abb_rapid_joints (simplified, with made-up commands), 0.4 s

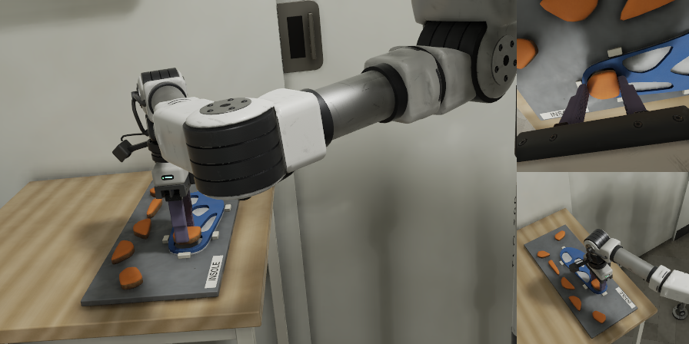R joints -75 87 92 117 94 90 -73, 658 124 46, 0 0 -100, 51 -86 0, 46. Torso joints 636. Base. Camera -34 846 471, 56 -76 -33, -82 -56 -11
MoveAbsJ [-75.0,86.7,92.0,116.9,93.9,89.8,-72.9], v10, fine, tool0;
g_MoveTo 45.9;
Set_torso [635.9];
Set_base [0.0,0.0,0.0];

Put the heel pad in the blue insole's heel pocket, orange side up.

MoveAbsJ [-75.2,86.1,93.1,116.8,94.9,89.1,-72.7], v30, fine, tool0;
g_MoveTo 36.1;
Set_base [-0.1,0.0,0.0];
